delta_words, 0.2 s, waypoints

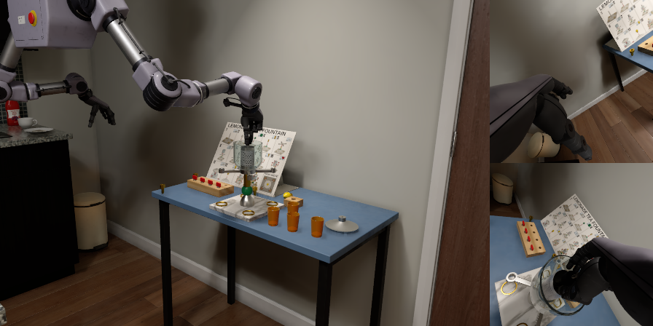R 14 288 1525, 1 100 -2, 11 1 99, 34, tips 15 23 124, 23 72 126, 5 72 125, -11 40 66, -27 37 59. L -668 293 1918, 0 100 0, -65 0 -76, 96, tips 15 12 123, 26 -105 124, 5 -106 125, -16 -106 122, -40 -102 103. Base. Camera 562, 0 24 97, 100 -1 0

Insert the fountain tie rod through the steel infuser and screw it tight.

R right 0 ccw 28 tipleft 1 close 1t500500500i501501500m500500500r500500500l500500500 L right 0 tipaway 0 B500500500
